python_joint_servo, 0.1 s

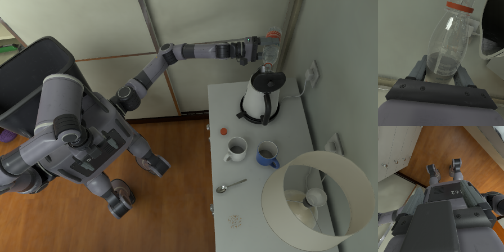R joints 156 1 -103 70 -24 104 -111, 279 18 1089, 0 0 -100, 0 -100 0, 94. L joints 94 101 -75 82 -146 30 -37, 415 798 1030, 74 68 -1, 5 -7 -100, 61. Torso joints 161. Camera 773 87 1843, -41 24 -88, 70 70 -13
right.servo_j([2.730, 0.020, -1.806, 1.229, -0.417, 1.808, -1.933])
right.gripper.move(0.094)
left.servo_j([1.637, 1.769, -1.309, 1.440, -2.540, 0.517, -0.638])
left.gripper.move(0.061)
torso.move(0.161)

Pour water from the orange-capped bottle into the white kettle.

right.servo_j([2.730, 0.022, -1.806, 1.233, -0.417, 1.806, -1.932])
left.servo_j([1.639, 1.769, -1.311, 1.441, -2.554, 0.513, -0.638])
left.gripper.move(0.054)
